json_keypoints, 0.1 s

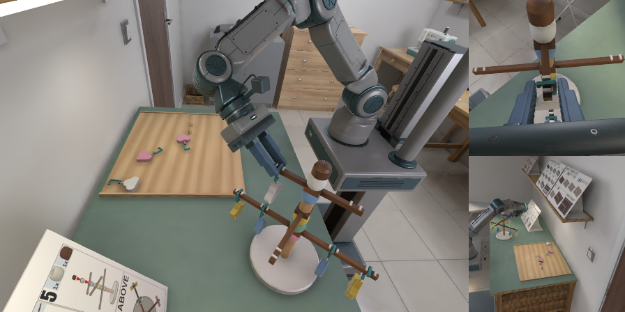R 453 377 285, -60 51 -61, 64 76 1, 25. Base. Camera 587 721 597, -10 -76 -64, -99 6 8
{"arm": {"points": [525.3, 315.6, 358.2, 438.7, 360.0, 284.5, 467.6, 394.2, 284.7]}, "base": [0.0, 0.0, 0.000]}

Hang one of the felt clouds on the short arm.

{"arm": {"points": [525.6, 315.8, 358.2, 435.4, 355.8, 284.4, 471.5, 398.7, 284.7]}}
